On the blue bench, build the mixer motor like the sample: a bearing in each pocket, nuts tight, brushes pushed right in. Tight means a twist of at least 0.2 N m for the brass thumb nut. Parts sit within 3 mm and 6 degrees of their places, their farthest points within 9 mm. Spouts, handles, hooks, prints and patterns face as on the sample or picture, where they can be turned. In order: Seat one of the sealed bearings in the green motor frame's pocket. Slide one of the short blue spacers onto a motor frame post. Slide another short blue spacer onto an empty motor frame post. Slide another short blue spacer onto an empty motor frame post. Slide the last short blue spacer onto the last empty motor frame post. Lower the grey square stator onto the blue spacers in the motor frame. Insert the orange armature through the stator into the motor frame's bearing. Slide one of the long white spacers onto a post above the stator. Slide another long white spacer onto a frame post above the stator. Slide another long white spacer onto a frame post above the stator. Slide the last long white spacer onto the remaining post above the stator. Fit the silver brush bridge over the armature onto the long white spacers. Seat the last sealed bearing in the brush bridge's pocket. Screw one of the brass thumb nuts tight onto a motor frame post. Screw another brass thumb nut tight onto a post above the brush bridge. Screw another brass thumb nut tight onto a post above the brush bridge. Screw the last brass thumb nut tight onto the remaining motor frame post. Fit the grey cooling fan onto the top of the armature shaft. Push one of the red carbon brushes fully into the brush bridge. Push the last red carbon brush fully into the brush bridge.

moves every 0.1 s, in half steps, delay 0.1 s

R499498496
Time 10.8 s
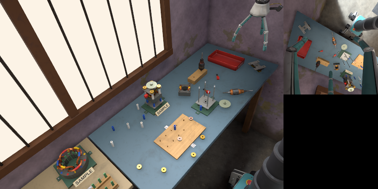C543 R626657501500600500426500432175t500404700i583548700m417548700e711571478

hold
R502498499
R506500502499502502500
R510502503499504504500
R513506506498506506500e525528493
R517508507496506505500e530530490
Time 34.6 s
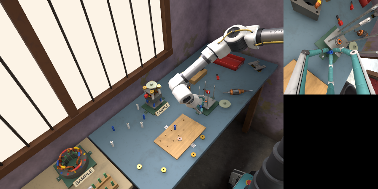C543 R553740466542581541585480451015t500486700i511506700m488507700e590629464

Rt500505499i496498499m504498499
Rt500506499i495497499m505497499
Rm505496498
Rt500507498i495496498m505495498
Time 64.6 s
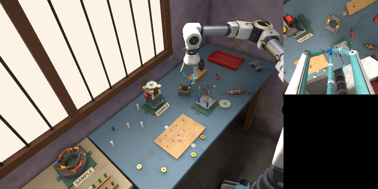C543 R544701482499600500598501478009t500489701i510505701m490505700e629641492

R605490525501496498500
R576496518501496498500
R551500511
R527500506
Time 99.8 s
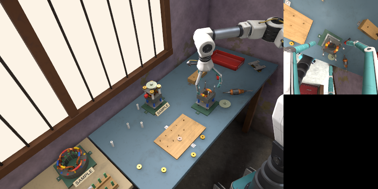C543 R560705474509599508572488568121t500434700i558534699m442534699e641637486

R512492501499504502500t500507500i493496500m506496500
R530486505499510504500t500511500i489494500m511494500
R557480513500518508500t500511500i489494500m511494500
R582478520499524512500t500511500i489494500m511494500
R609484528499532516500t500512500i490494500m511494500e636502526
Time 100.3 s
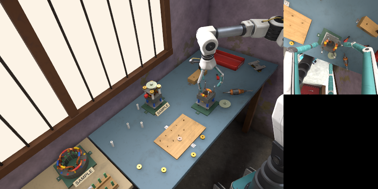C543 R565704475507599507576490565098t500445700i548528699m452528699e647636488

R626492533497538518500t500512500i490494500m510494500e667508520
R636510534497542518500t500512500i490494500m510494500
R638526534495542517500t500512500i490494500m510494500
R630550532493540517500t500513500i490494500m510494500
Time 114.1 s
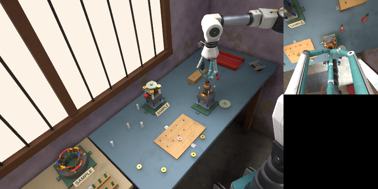C543 R564692477500600500600500496001t500489700i503501699m495503699e652627487

R501530502
R502524499
R501518496
Ri478493489m522484488
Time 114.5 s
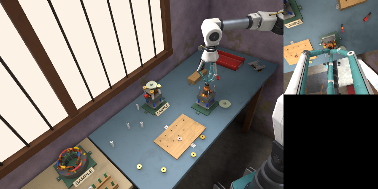C543 R564698477500600500600500496001t500489700i503501699m495503699e652630488

R499502498
hold
Rt500516494i481489490
hold
hold
Ri479491490
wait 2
R504498499
R508498502
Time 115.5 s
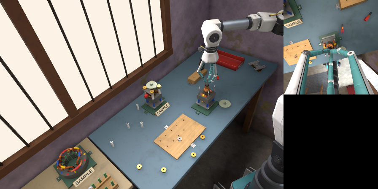C543 R564699477500600500600500496000t500489700i503501698m495503699e652631488

R512498503
R510498501
R508498500
Ri478491489m522485488
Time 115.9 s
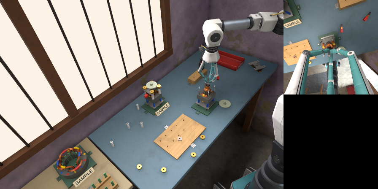C543 R566699478500600500600500496000t500489700i503501698m495503699e654631489

R495496496
R486496492
R484496491
hold
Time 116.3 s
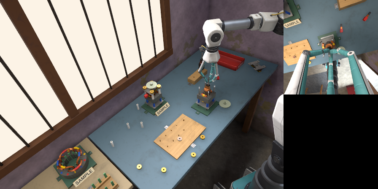C543 R566699478500600500600500496000t500489700i503501698m495503699e654631489

R495498494
hold
Ri478492489
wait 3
Rt499515495i477492489
hold
hold
R499508498t499526489i465485478m536478477
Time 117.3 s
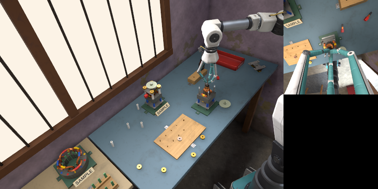C543 R564699477500600500600500496000t500489700i502501698m495503699e652631488

R499518498t499539480i451476463m550470461
R499528498t499540480i450476462m551469460
R499532498t500540478i455476467m549472464
R499532498
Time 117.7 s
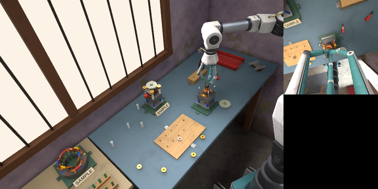C543 R564703477500600500600500496000t500493698i500498696m496502698e652632489

R499532498t500501502i502503504m502499502
R497528497
R499530496t500502501m502498501
Rt500505498i496499499m505495498
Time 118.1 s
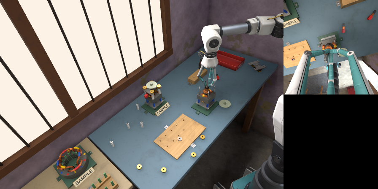C543 R564707477500600500600500495000t500492700i503501700m495504700e652635489

Rt500522490i474486486m526483486
R499510498t500537481i456476471m543473471
Rt500543475i448471460m552469460
Rm550470462
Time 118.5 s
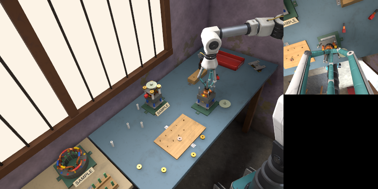C543 R564709477500600500600500495000t500495698i504500699m498503698e652636489

Rt500540477
Rt500510496i479501490m505483494
Rt500480515i517522519m463507526
Rt500475516i523526520m457510527
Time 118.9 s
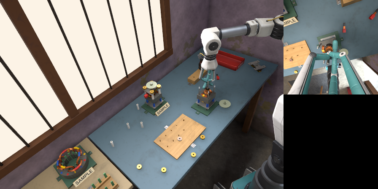C543 R564710477500600500600500496056t500525684i477474680m543490674e652637489

Rt500474514i523526517m457509522
Rt500482508
Ri504516504
hold
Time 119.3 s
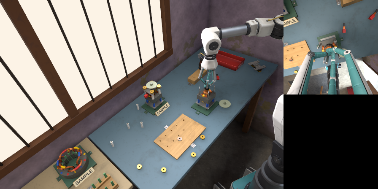C543 R564710477500600500600500496012t500506696i500486696m516501693e652636489

hold
hold
R499512498
R499522498m482499506
R499532498
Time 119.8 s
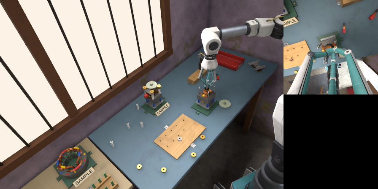C543 R564710477500600500600500496011t500506696i501487696m516502693e652636489

R499538498
R499540496
R499540496
R500540494t500492503i501514505m483498506
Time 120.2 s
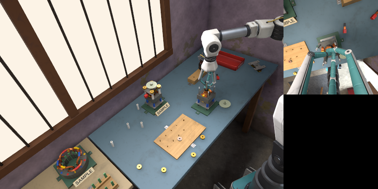C543 R564713478499600500600501495012t500507696i500487694m516502693e652638490

Rt500501500i489507501m495491501
Rt500509496i479501495m505485495
Rt500511494i478501494m506484493
Rt500505497i485505499m498489498
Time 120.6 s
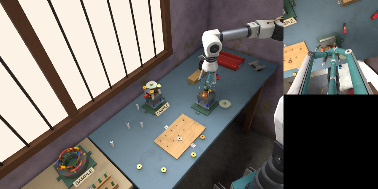C543 R565714478498600500600502495016t500509695i497485690m519501691e653639490

Rt500508496i482503498m501488496
Rt500517491i472498490m512481488
Rt500518490i471497488m514479486
Rt500501500i491509503m492492503
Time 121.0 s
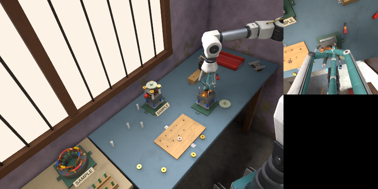C543 R564716478498600500600502495032t500515691i488479685m528497685e653640490

Rt500521487i469497484m516477484
hold
Ri470497484m515477483
Rm512478485
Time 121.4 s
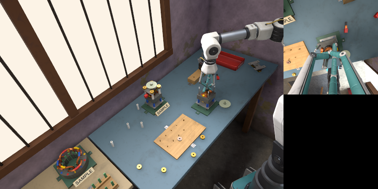C543 R564717477499600499600501495045t500520688i480475684m534495683e652641490

Rt500517489i475496484m514481485
R498494499t500508495i484501492m505486493
R498478499t500484505i510515507m480501508
R498452499t500465511i534530515m456516516
R499428498t500463510i538533514m451519516
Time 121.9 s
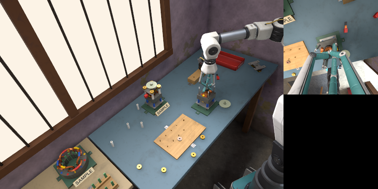C543 R564717477500600500600500496042t500518689i483475685m532495683e652640490

R501428496t500469508m460514512
R499442496i510515503m478503505
R499466498i501506501
R499482498
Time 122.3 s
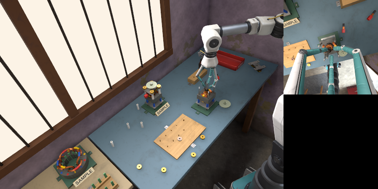C543 R564705477500600500600500496028t500480699i520507699m484512699e652634489

hold
hold
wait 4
R495500490
R492500485
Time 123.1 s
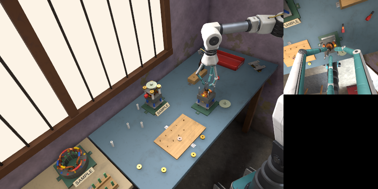C543 R564703477500600500600500496030t500479699i518511700m481510700e652633489

R489498480
R491498483
R493498488
hold
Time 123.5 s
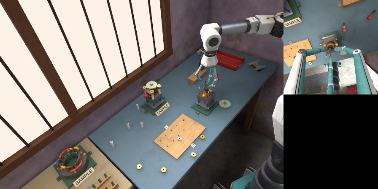C543 R563703475500600500600500496030t500479699i518511700m481510700e651633488

hold
hold
Rt500502500i497498500m503499500
Rt500505500i495497500m505498500
Ri495497500
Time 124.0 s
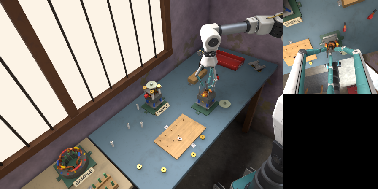C543 R563704475500600500600500496027t500480699i517510700m483510700e650633488

R499498498t500505500i495497500m505497500
Rt500505500i495497500m505497500
Ri495497500m505497500
Rt500505500i495497500m505497500
